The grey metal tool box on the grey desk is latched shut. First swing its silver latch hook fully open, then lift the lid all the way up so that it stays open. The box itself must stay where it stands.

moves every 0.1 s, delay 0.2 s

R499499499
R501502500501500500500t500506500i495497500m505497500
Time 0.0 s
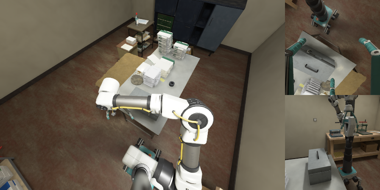C558 R461660317500600500413500550175t500404700i583548700m417548700e545578281

R505507501503499501500t500512500i490494500m510494500
R512516505506497503500t500512500i490494500m510494500
R520526509509495506500t500511500i491495500m509495500
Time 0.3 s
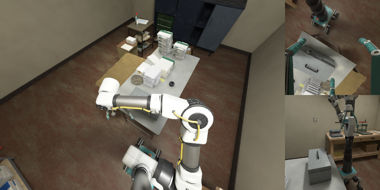C558 R461660317500600500413500550175t500405700i582547700m418547700e545578281

R526537513511495510500t500511500i490495500m510495500e545502498
R529544516511495513500t500511500i490495500m509495500e551505498
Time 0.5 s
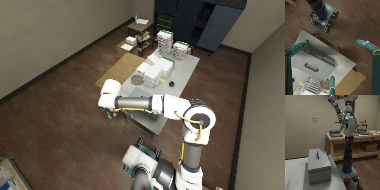C558 R463663318499600503413497548157t500415700i573542700m427542700e549578281

R528548517510496515500t500511500i491495500m509495500e552510499
R526548518508497517500t500511500i491494500m509494500e549515501
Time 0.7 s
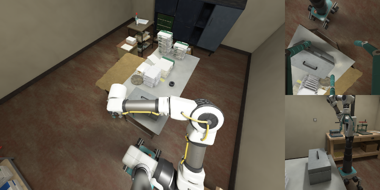C558 R467669321493599510411489545144t500422700i568539700m432539700e556578281

R522548518506499518500t500511500i491494500m509494500e545518503
R519547517504501518500t500511500i490494500m510494500e539520504
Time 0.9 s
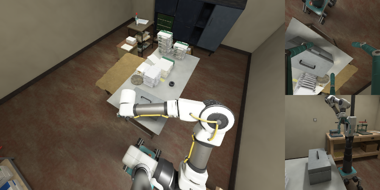C558 R472677325484597516412479542130t500430700i562536700m438536700e565580281

R515543515503503517500t500511500i490494500m510495500e530519505
R512538512502504515500t500511500i490494500m510495500e525518505
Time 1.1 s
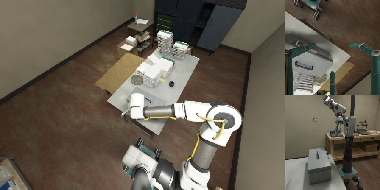C558 R475686329473594519414467540115t500437700i556532700m444532700e573583281

R509531510501505513500t500512500i490494500m510494500e520519507
R507527508500505511500t500512500i490494500m510494500e521524509
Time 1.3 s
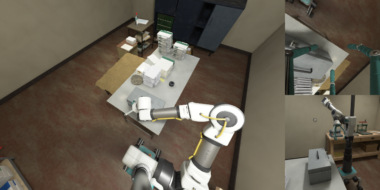C558 R478694332463590522419457540100t500445700i549528700m450529700e578586282

R506524507500505510500t500512500i490494500m510494500
R506524507500506509500t500512500i489494500m511494500
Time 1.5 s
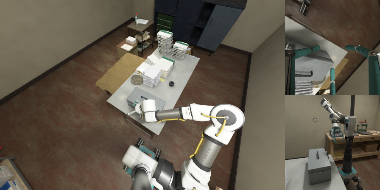C558 R479700334456587523424450542086t500452700i543525700m457525700e582590283

R507525506500508509500t500512500i489494500m511494500
R508527506500509510500t500513500i489494500m511494500
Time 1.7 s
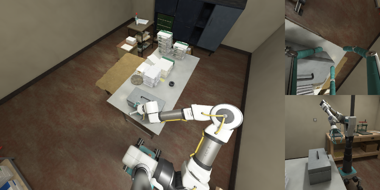C558 R480704336452584525429446545070t500460700i537521700m463521700e586595285

R508529506500511511500t500512500i489494500m511493500
R509531506500514511500t500506500i491495500m510494500
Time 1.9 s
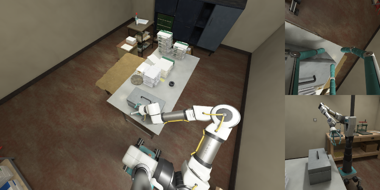C558 R482709337448581526434442548054t500468700i530517700m470518700e593605288

R510532504500516511500t500504500m505497500
R511532502501518511500t500505498i495497498m505497498
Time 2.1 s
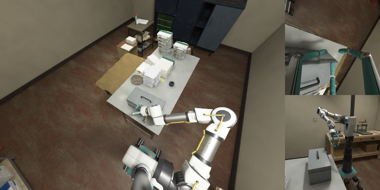C558 R483714338445578530441438552038t500477700i523513700m477514700e602619289

R512530500502519509500t500501500i499499500m501499500
R512528498503521508500e517585476
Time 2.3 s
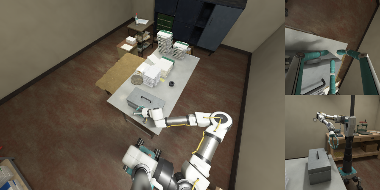C558 R485719339443574535451435558029t500479700i518510700m482510700e608636289

R511525497504521507500
R511523495504522506500
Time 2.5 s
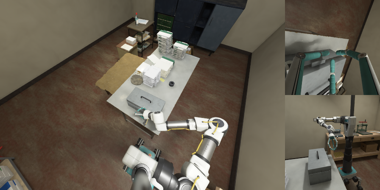C558 R487725340443570542462432563024t500482699i516509699m484509699e613653285

R512521494505522504500
R512519493506522503500
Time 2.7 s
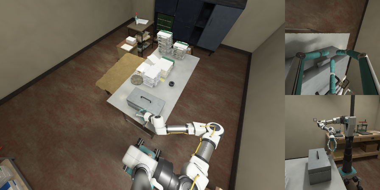C558 R489729340446567551474429566026t500481700i517510700m483509700e615667281

R513518492507522502500e490555476
R513517491507522501500
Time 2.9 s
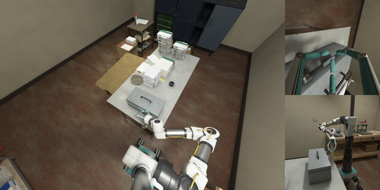C558 R492733340451564559485427567026t500480700i517510700m483509700e615679277

R513516491507521501500
R512515490508521500500
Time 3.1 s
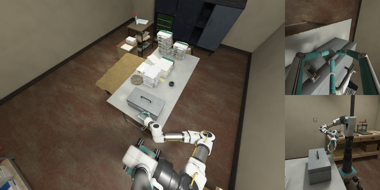C558 R495736339459561568495424565026t500480700i517510700m483509700e613690273

R513513489509521499500e478541483
R513512488509521498500e475538486
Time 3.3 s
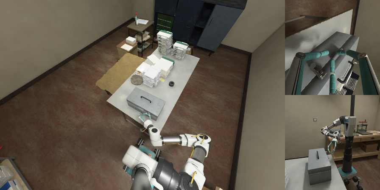C558 R499739338468558575504422562026t500480700i517510700m483509700e610699270

R513511489509521498500e475534487
R512510489509520498500e474531487
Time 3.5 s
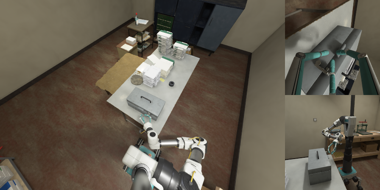C558 R502742337478554581512419557026t500480700i517510700m483509700e606706266

R511508491508517497500e478525489
R508506492507512497500e484518492
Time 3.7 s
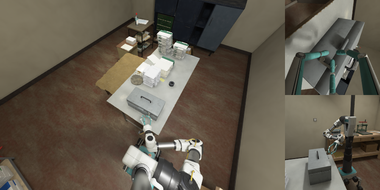C558 R505744335490550586518416551026t500480700i517510700m483509700e601713264

R505503495504508498500
hold
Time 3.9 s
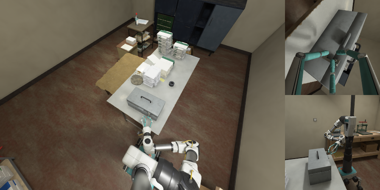C558 R509745334500545589522413544026t500480700i517510700m483509700e597718262

hold
hold
